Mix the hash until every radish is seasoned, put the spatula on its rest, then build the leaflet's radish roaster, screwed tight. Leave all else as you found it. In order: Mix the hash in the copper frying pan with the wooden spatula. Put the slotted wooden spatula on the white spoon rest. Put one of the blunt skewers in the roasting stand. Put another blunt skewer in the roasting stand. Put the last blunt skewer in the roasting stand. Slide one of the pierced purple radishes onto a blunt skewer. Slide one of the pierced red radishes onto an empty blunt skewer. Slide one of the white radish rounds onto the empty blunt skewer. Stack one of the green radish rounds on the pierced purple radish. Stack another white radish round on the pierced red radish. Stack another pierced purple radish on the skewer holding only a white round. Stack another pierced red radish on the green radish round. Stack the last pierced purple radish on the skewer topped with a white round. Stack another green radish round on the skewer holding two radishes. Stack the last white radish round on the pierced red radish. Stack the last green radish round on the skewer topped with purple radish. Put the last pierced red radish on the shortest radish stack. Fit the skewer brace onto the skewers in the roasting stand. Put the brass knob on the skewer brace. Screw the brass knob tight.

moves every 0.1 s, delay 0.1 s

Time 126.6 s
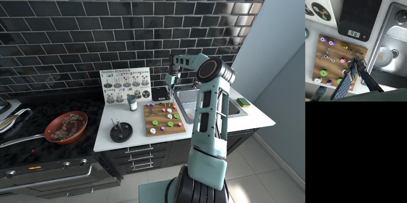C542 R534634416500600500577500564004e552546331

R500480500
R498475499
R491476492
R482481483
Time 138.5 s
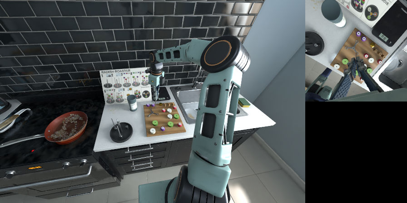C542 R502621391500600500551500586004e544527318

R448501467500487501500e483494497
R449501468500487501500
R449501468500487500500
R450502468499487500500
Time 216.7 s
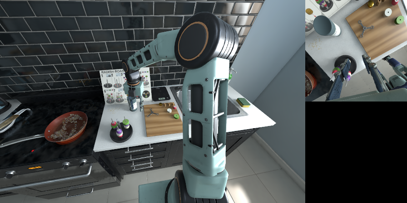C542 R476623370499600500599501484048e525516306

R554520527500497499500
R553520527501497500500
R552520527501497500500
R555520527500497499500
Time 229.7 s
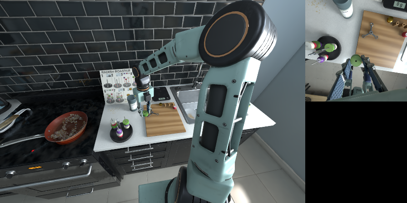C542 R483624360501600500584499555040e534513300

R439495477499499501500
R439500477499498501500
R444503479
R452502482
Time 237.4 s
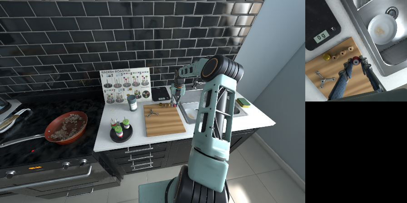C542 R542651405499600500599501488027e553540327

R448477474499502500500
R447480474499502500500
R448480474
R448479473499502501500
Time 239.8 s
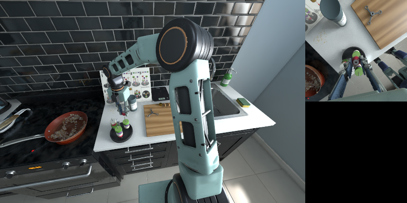C542 R454625360500600500596500474027e514517307

R499515499e500506508
R499518499
R500521500
R500522500
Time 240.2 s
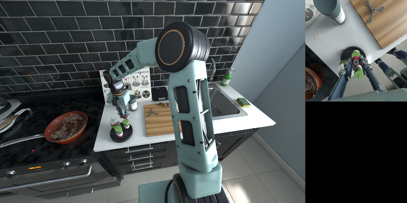C542 R453631359500600500596500474027e513519309

R500519500
R500512500500500500512
R500506500
hold
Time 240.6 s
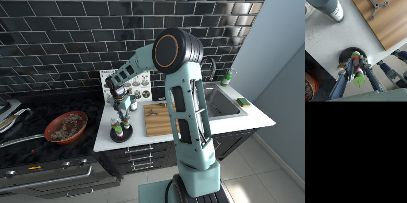C542 R453639359500600500596500474029e512522313

hold
hold
hold
R500487500
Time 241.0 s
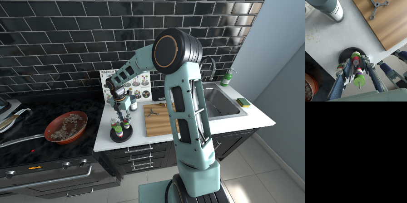C542 R453640359500600500596500474039e512522313

R501473500500500500493
R505460503
R511458508
R526471521500499500500
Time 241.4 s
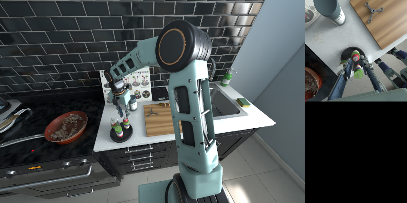C542 R455627360500600501596500474033e514518309

R539490531500498500500
R545505536499498500500e520507514
R545514536e520511519
R543523534500499499500e517513520
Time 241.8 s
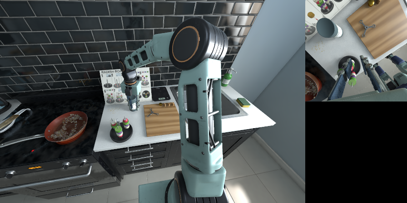C542 R471624373499600500597500476033e521518309

R540529532
R540533531501499499500
R538532530501499500500
R532530525501499500500
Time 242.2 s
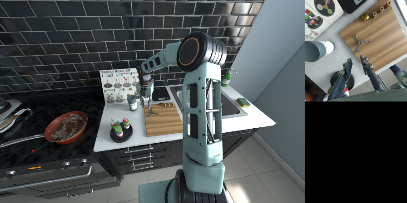C542 R489636386500600499597500477033e528525318

R525528520
R515523512
R507517505
R502510501
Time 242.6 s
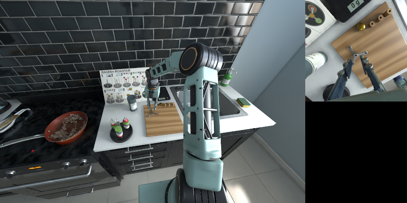C542 R498648393500600500598500478033e532532325

hold
R499500500500499500500
hold
R500500500500500500500
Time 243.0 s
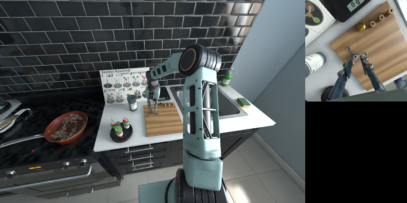C542 R498649393500600500598500479033e532533326

hold
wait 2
R499506500
R499513500
R499518500
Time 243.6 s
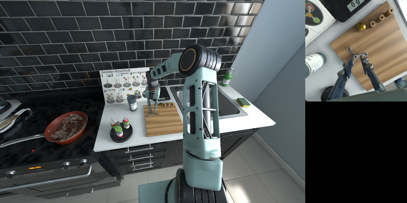C542 R498650393500600500598500479033e532533326

R500518501
R500515500
R500511500
R500506500
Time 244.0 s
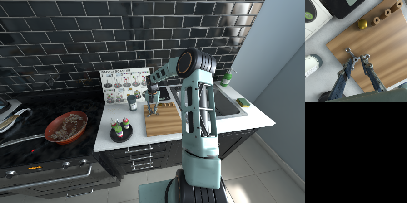C542 R498658393500600500598500479032e531537329

hold
hold
R500500500500500500480
hold
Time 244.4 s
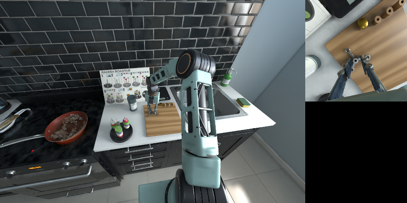C542 R498659393500600500598500479032e531537330

hold
hold
hold
hold
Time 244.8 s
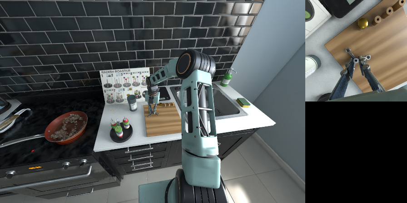C542 R498659393500600500598500479019e531538330

R500500500500500500493
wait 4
R499486500e504494495
R497471498500499500500e505487489
R488460490500492500500
R475456482500485500500
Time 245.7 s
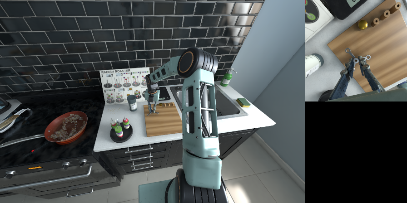C542 R498653393500600500598500479019e532535327

R466457476500480499500
R463459473499478499500
R463461472499477500500
R462462472499477500500
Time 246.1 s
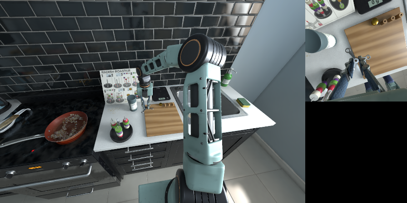C542 R485635384501600501600499507019e529525318

R458469470499477500500
R454478468499476500500e489495493
R452490466499477500500e487499498
R452499466500479500500e483502501
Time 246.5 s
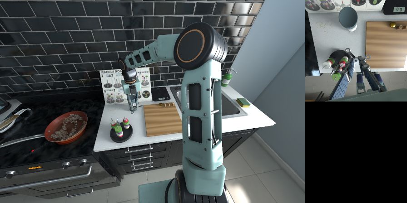C542 R466621371500600500591499541019e524520312

R455503468500481500500
R462503472499484501500
R473501480499490501500
R482500487
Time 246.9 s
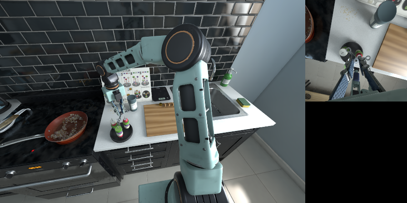C542 R447621358501600500576499565019e517521313

R491500494
R497500498
hold
hold
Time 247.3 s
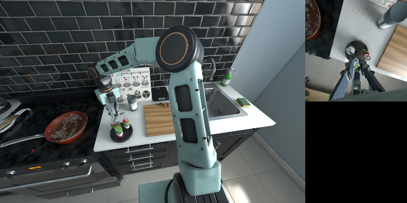C542 R442621354500600500574500568019e514522313

hold
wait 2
R503502497500497500500
R505504494500495500500
R505505494500496500500
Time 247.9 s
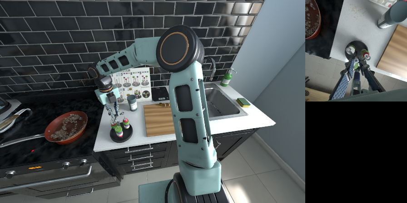C542 R443622354500600500573500569019e515521313

R503505496500497500500
R502504498
hold
hold
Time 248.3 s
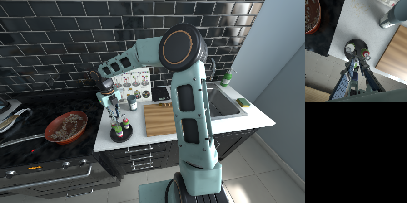C542 R444624352500600500569500572019e516521312

hold
R500501500
R500503500
R500505500
R500506500
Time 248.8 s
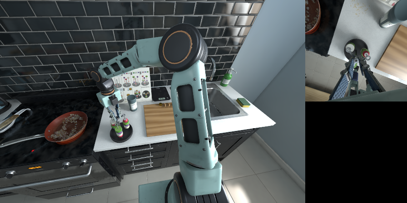C542 R444624352500600500569500572019e516521312

R500506500
R500506500
R500506500
R500506500
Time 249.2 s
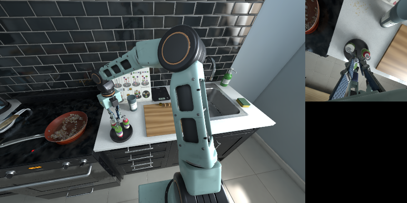C542 R444627352500600500569500572019e515522313

R500505500
R500505500
R500506500
R500505500
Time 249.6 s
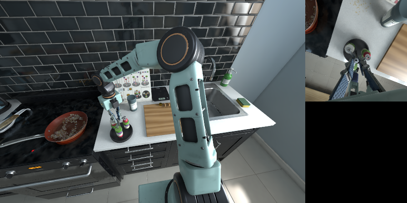C542 R444629352500600500569500572019e515522314

hold
hold
R500500500500500500511
hold
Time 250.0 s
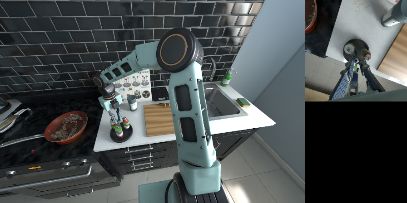C542 R444630352500600500569500572019e514523314

hold
hold
hold
hold
R500487500
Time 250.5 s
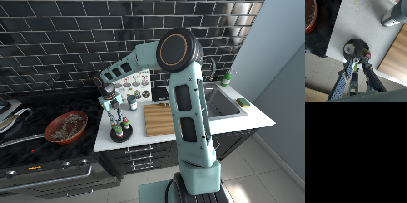C542 R444630352500600500569500572030e514523314

R504475504500498500510
R519478517501491500500
R535489532500484500500e525502506
R544496540499481500500e530507512
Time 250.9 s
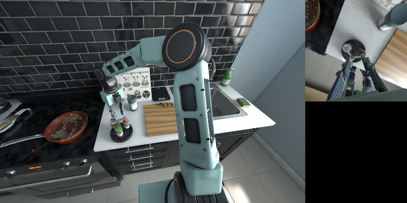C542 R450623357500600501562499578040e518520312

R545498542500481500500e528509513
R544501540501481500500
R544506541500481500500
R544512541500483499500
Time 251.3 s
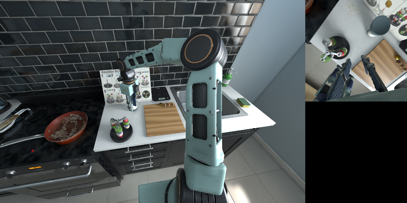C542 R469622374499600500537500593040e530524317

R543517540501486499500
R542520538501487500500
R542521538501487500500
R542521539501487499500e519526518
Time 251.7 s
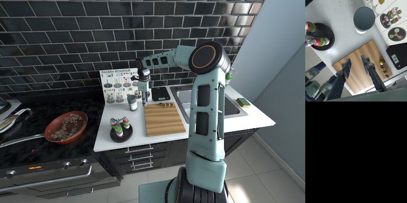C542 R488630391499600499516501599040e539532324

R542520539501487499500
R542520539501487500500
R540521537501488500500
R536521533501489500500
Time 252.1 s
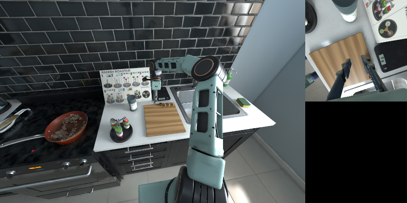C542 R506639407500600499497501600040e547545332

R529521527501490499500
R517519517501494499500
R507516507
R502509502
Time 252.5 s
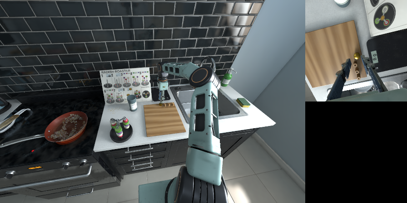C542 R517648417500600499485501599040e549556338

hold
hold
hold
hold
R499505500500505500500
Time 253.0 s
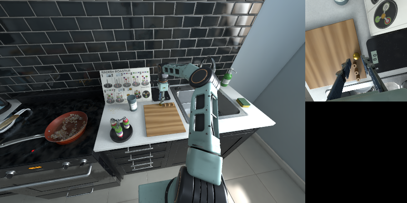C542 R517649417500600500485500599040e549557338

R498510501500509500500
R498515501500508500500
R498517501500506500500
R499519500e502511504
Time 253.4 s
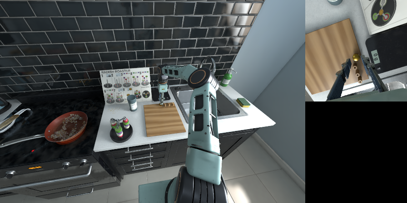C542 R517653418500600500494500600040e548558339

R500517500
R500511500
hold
hold
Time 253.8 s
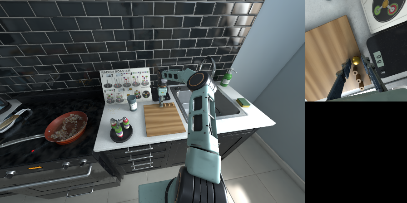C542 R517660417500600499497501600040e549562340

R500500500500501500478
hold
hold
hold
